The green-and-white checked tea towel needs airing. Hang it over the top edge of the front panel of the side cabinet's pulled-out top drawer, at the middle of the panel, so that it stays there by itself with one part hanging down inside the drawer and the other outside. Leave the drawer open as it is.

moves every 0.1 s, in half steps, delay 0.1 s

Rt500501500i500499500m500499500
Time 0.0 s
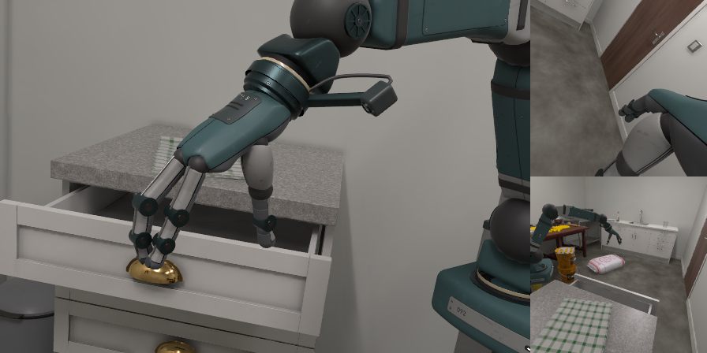C514 R491541362500600500420500441096t515488623i521606624m504606625e583481435

R498500512500502500500t500512501i500488501m500488500
R496500532500504500500t500511501i500493501
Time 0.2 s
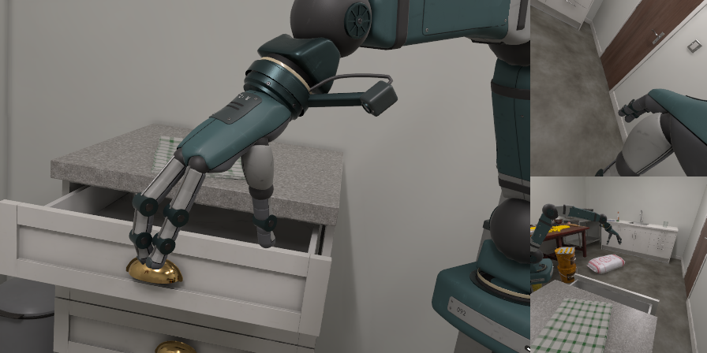C514 R491541363500600500419500441089t515495624i521598625m504599625e583481435

R494502554502506502500t500507501i500494501m500495500
R493502572502508502500i500499500m500500499
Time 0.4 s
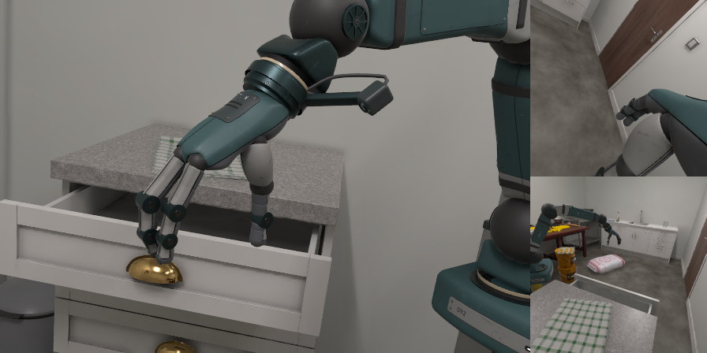C514 R490541369499600500418500443083t515498624i521597626m504596625e584480438

R492504588504510503500t500506501i500494501m500498500
R489502602504512503500t500501500i500498500
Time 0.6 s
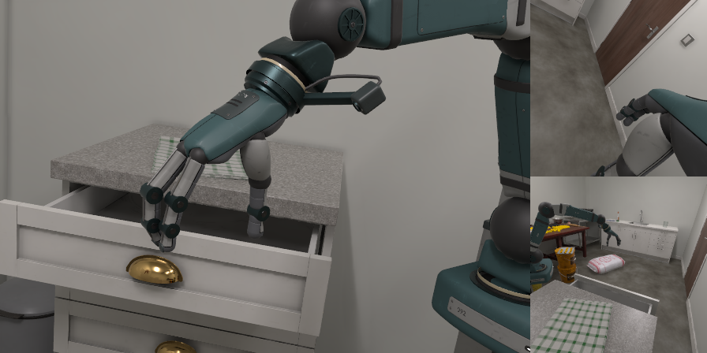C514 R490541376499600500416499445081t515500625i521595626m504596625e587478441

R488502610504514503500t500508501i500496501m500496501
R487502614504514503500t500498499i500503499m500499500
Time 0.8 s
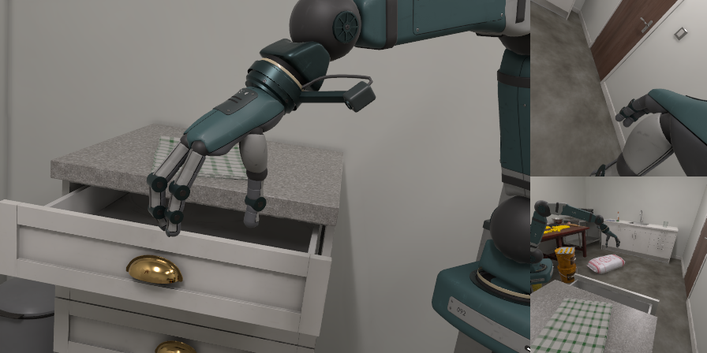C514 R489541387498600501414499450076t515502625i521593626m504594625e590476445

R486504615504516503500t500506500i500497500m500497500
R486504615504516503500t500496499i500503499m500501500
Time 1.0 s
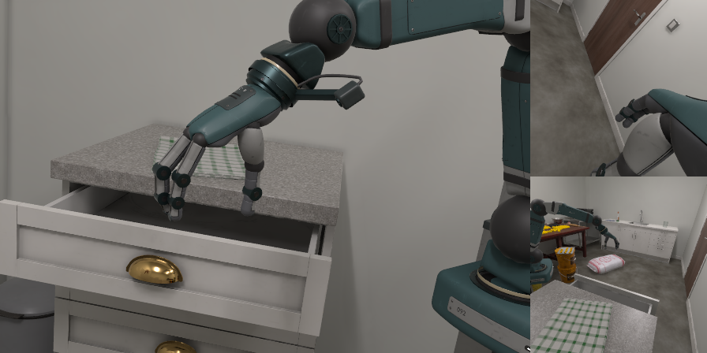C514 R487542401497600503410498456073t515504625i521592626m504592625e593475449

R486504615506516501500i500501500
R486504615506516501500
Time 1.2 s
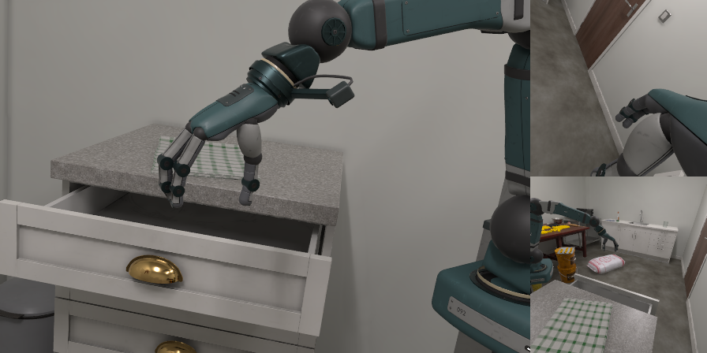C514 R486542412496600505408499461078t515501624i521594626m504594626e595474452

R486504617506516503500
R486502615506518503500
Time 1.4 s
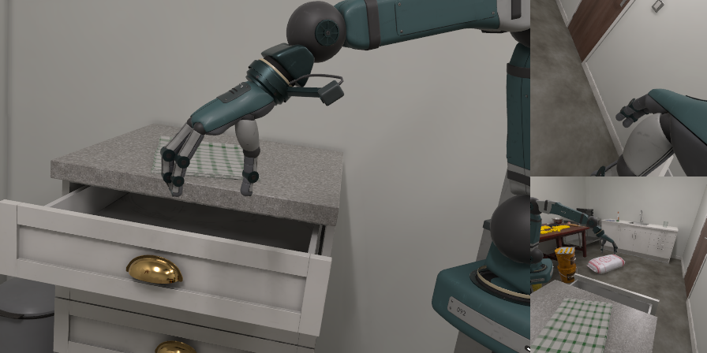C514 R485543423495600507406498466079t515500624i521594626m504594626e597473454

R486502615506518501500
R486504617506518501500
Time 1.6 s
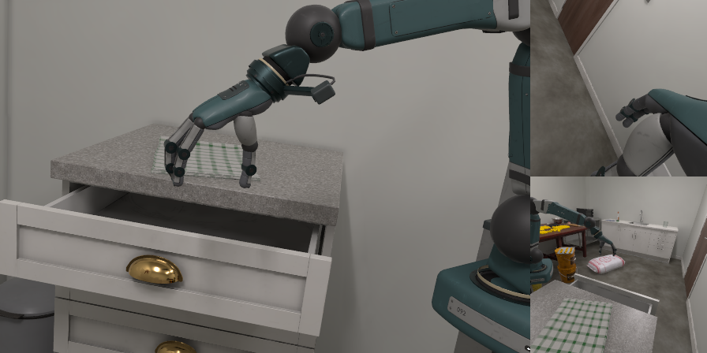C514 R484543432496600508404498471079t515500624i521594626m504594626e598473455

R486504617506518501500
R486502617506518501500
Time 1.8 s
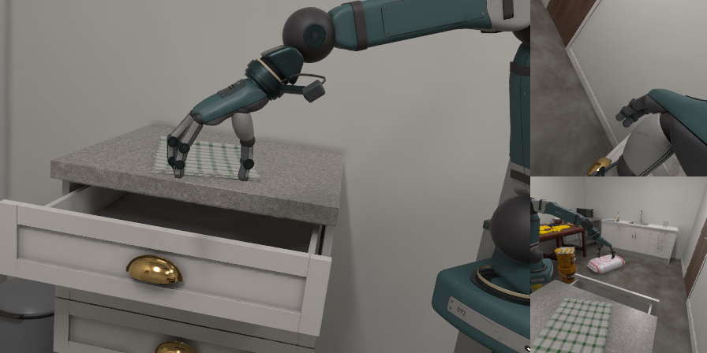C514 R482543446496599510402498479079t515500624i521594626m504594626e598473457

R486502617506518501500
R486502617506518501500
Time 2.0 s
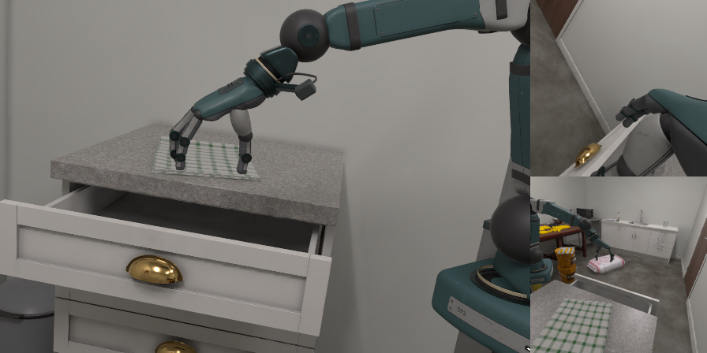C514 R481544455496599512401498483079t515500624i521594626m504594626e598473458

R486502617504520501500
R486502617504520501500
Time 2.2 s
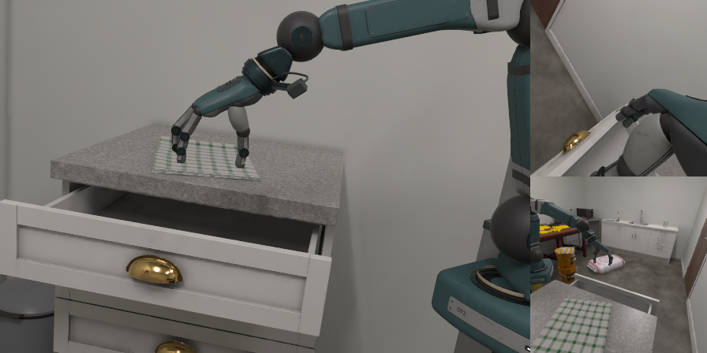C514 R479544469497599513400498492079t515500624i521594626m504594626e596474460

R488502616506518501500
R488502616506516501500
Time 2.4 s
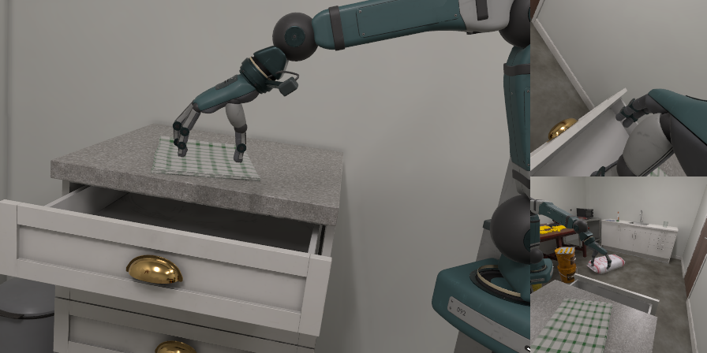C514 R479544478498599515400498497079t515500624i521594626m504594626e594474461

R488502616506518501500
R488504618504518501500
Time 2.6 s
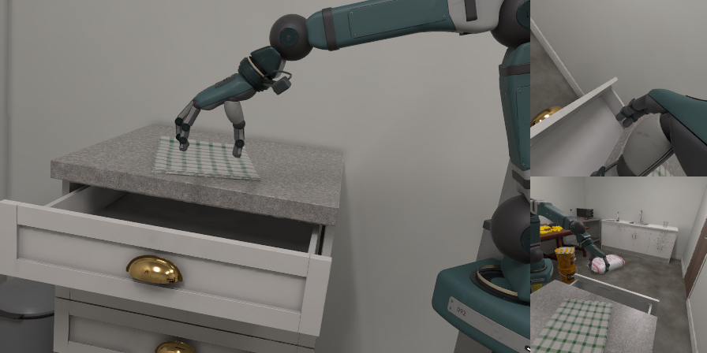C514 R477544492499599517400498504079t515500624i521594626m504594626e591475464

R488508616504516501500
R488512616504516501500
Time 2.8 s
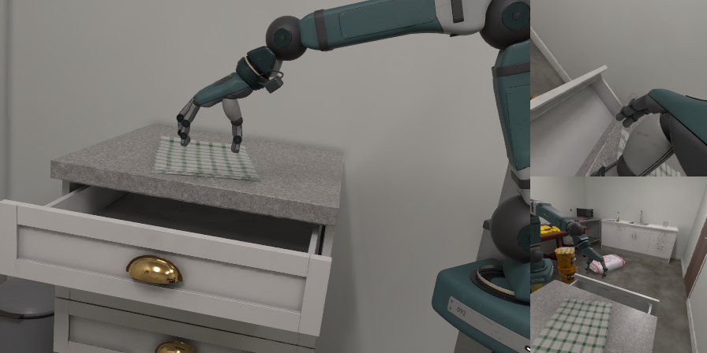C514 R476545501499598517400498509079t515500624i521594626m504594626e588476466

R489516614504514501500
R490520610504514501500
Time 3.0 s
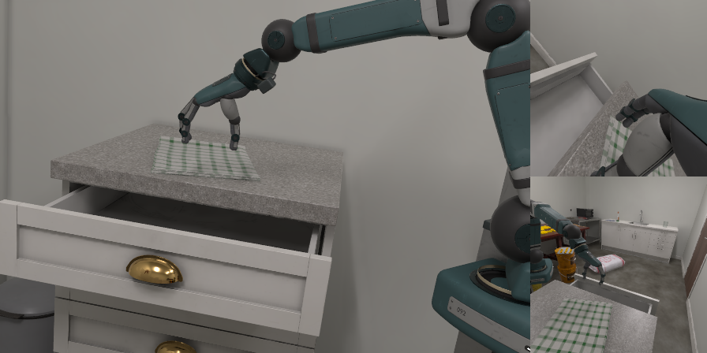C514 R475546512500598519401498514079t515500624i521594626m504594626e584478470

R492528596504512501500
R493536582502510500500
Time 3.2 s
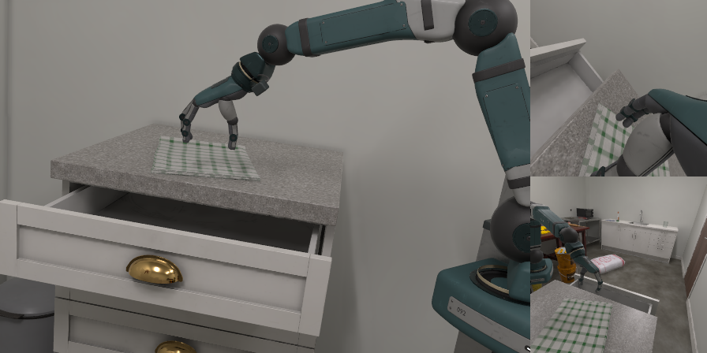C514 R474549522501598520402498519079t515500624i521594626m504594626e581480474

R494542562502508500500
R498546542
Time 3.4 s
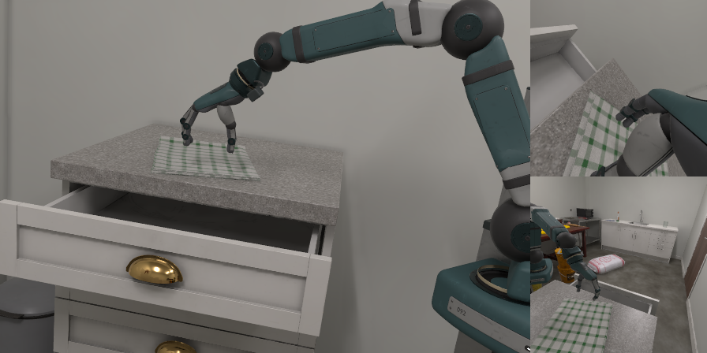C514 R473553529502598520402498522079t515500624i521594626m504594626e578482477

R500540524502502500500
R500534512
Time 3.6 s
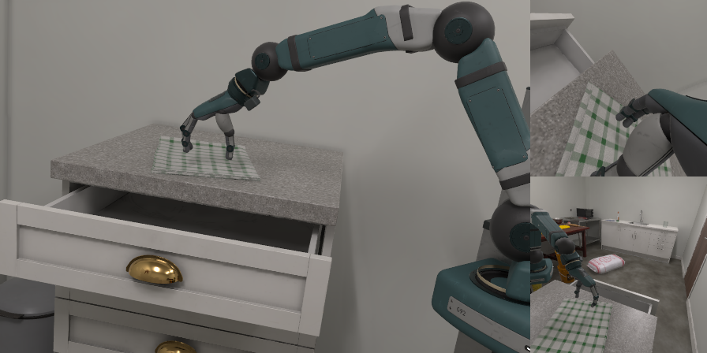C514 R473558531502598520403498523079t515500624i521594626m504594626e576483478

R501524506
hold
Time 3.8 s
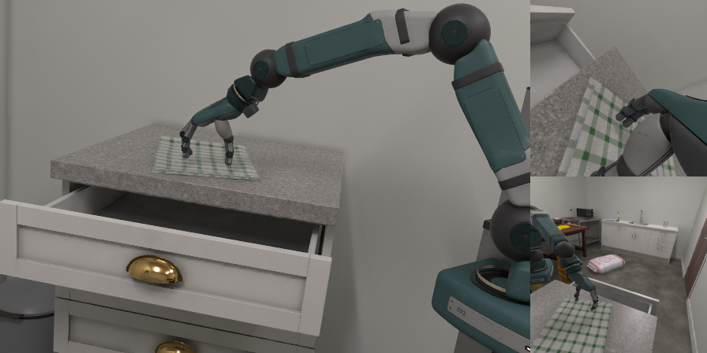C514 R473561532502598521403498523079t515500624i521594626m504594626e575484479

hold
hold
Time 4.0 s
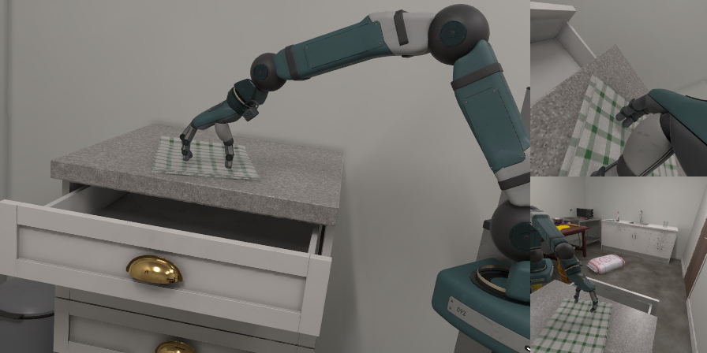C514 R473561532502598521403497523079t515500624i521594626m504594626e575484479

hold
R500502500
R500508500
R500512500
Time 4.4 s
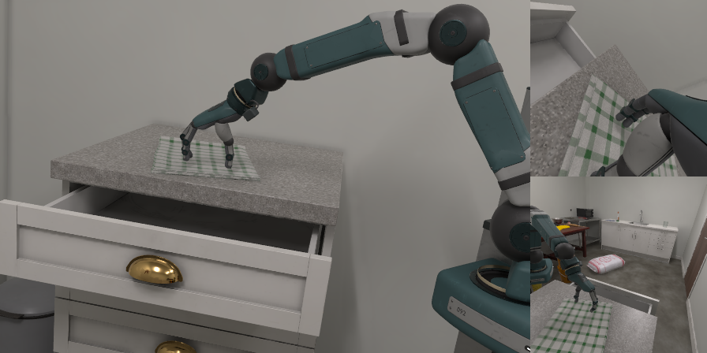C514 R473561532502598521403497523079t515500624i521594626m504594626e575484479

R498512500
R498512500
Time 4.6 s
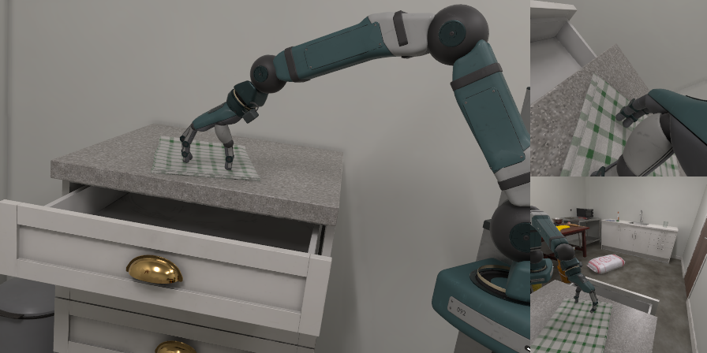C514 R473563532502598521403497523079t515500624i521594626m504594626e575484479

R500512500
R502512500
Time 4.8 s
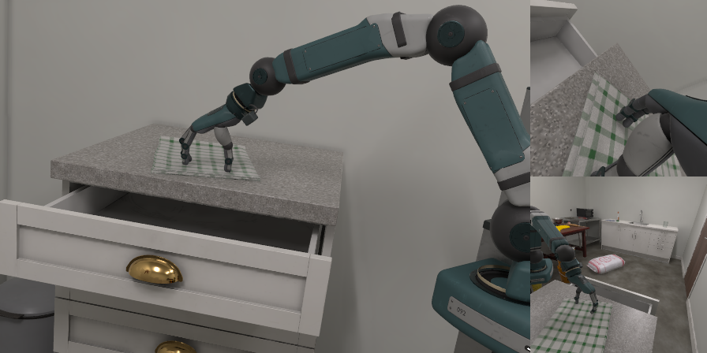C514 R473564532502598521403497523079t515500624i521594626m504594626e574484479

R502512500
R500500500
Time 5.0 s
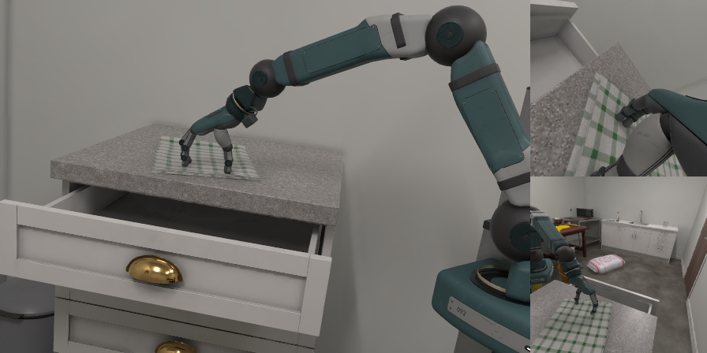C514 R473564532502598521403497523079t515500624i521594626m504594626e574484479

hold
hold
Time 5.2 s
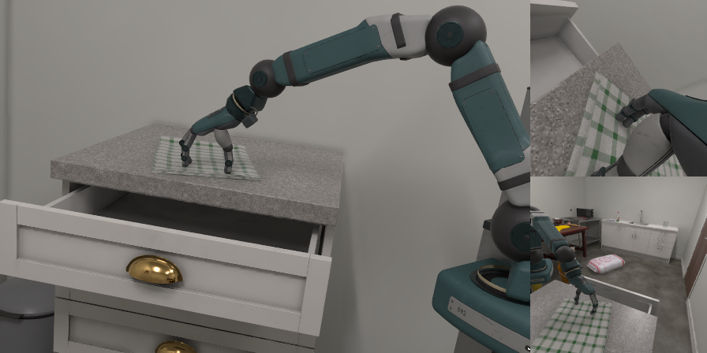C514 R473564532503598521403498523079t515500624i521594626m504594626e574484479

hold
hold
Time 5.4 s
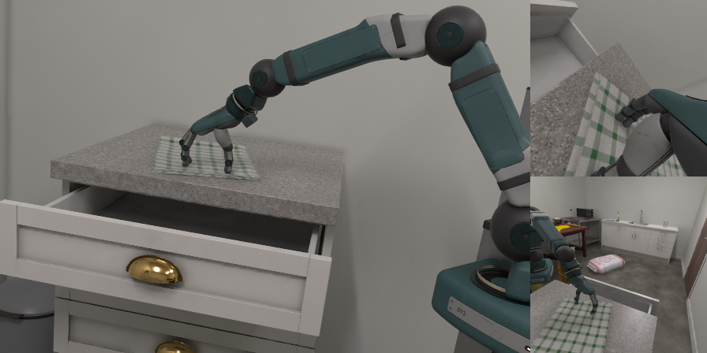C514 R473564532502598521403498523079t515500624i521594626m504594626e574484479

hold
hold
R500504498
R500508498
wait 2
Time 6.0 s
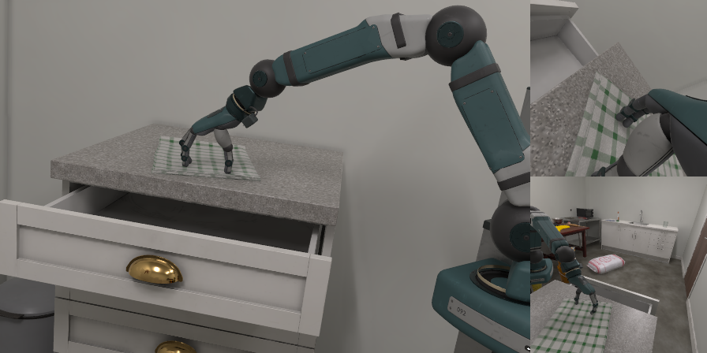C514 R473564532502598521403498523079t514500624i521594626m504594626e574484479

Rt501506501i500497500m500495500
R500508500
Rt501505500i500497500m500495500
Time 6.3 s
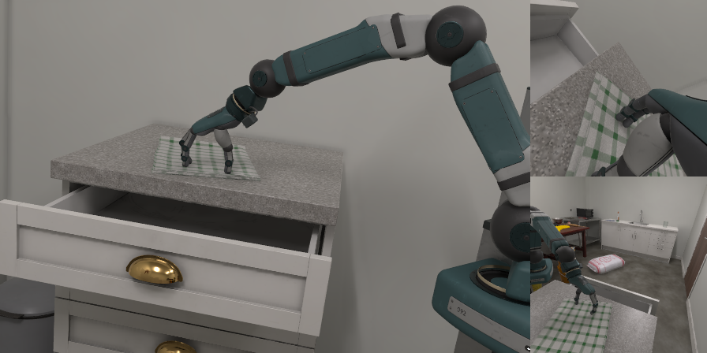C514 R473564532503598521403498523076t514501624i521593626m504592626e574484479

R498510500i500497500m500495500
Ri500497500m500495500
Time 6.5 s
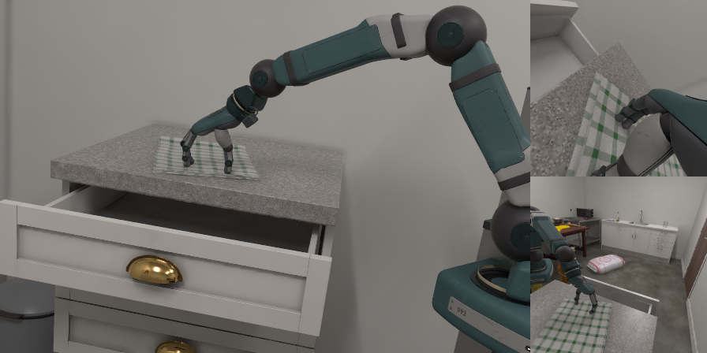C514 R473564532503598521403498523074t514502624i521592626m504589626e574484479

Rt501506501i500496500m500495500
Rt501507501i500496500m500495500
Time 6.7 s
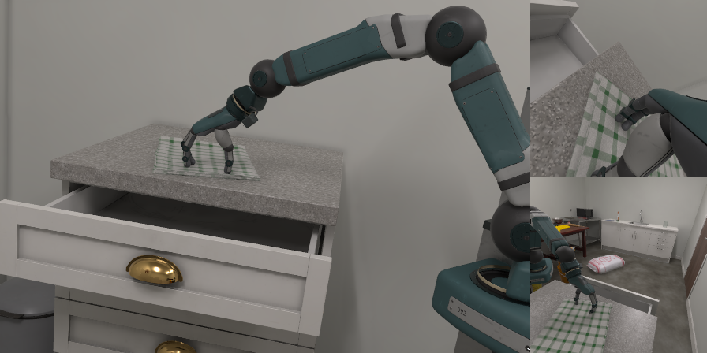C514 R473564532503598521403498523072t514501624i521591626m504585626e574484479

Ri500496500m500495500
Rt501505500i500496500m500495500
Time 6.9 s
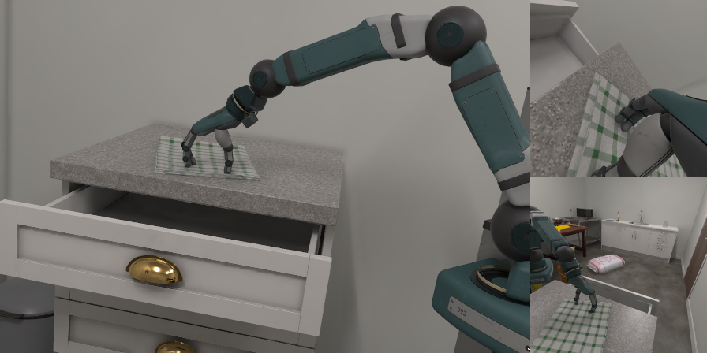C514 R473564532503598521403498523067t514503624i521589626m504582626e574484479

Rt501505500i500496500m500495500
Rt501505500i500496500m500494500
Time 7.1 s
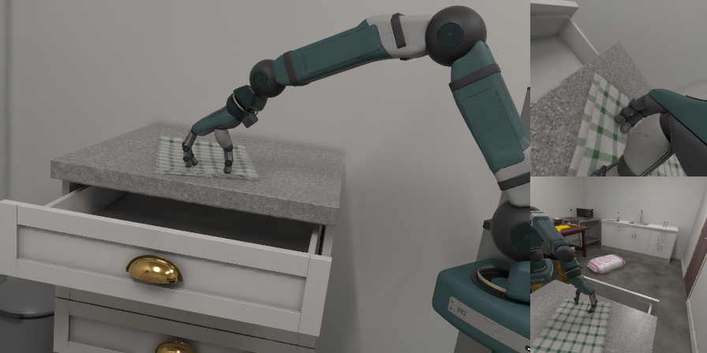C514 R473564532503598521403498523065t514503624i521587625m504579626e574484479

Rt501506500i500495500m500494500
R498510498t502507501m500494500
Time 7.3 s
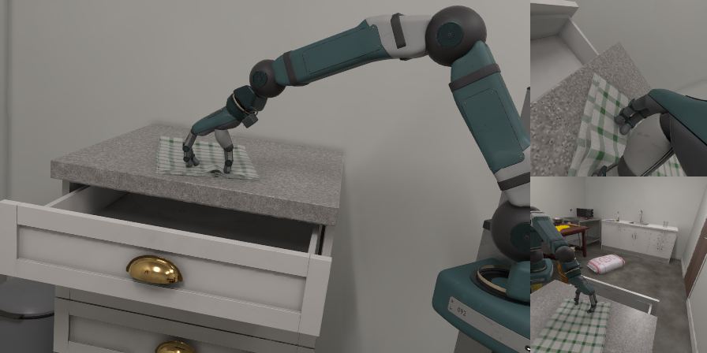C514 R473564532503598521403498523063t513503624i521586625m504576626e574484479

Ri500495500m500494500
Rt502507501i500495500m500494500
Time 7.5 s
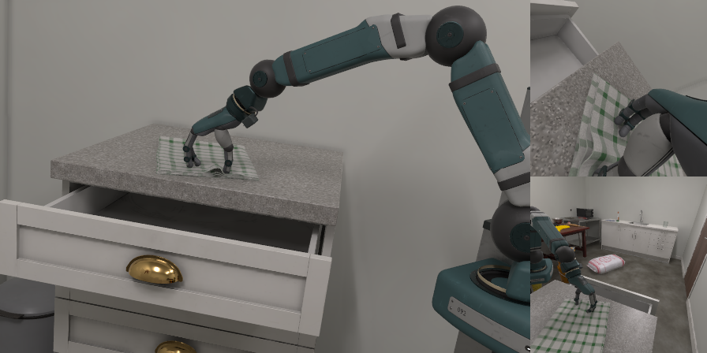C514 R473564532503598521403498523059t513504624i521585625m504572626e574484479

Rt502505500i500495500m500494500
Ri500495500m500494500
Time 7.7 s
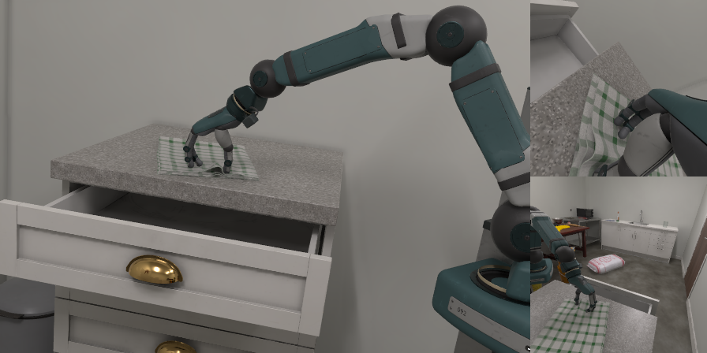C514 R473564532503598521403498523054t513505624i521582625m504567626e574484479

Rt502505500i500495500m500494500
Rt502507500m500494500
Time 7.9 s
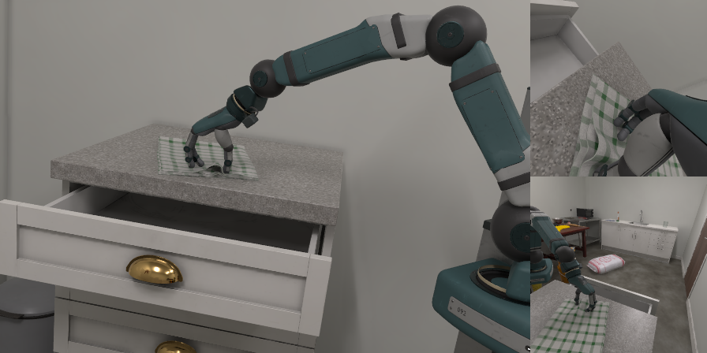C514 R473564532503598521403498523052t513505624i521581625m504564626e574484479

Ri501495500m500494499
Ri501495500m500494500
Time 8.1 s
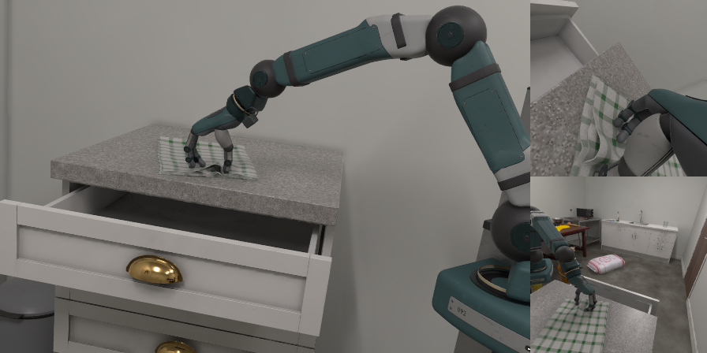C514 R473564532502598521403498523049t513506624i521580626m504561626e574484479

Rt502508501m500495500
Ri500495500m500495500
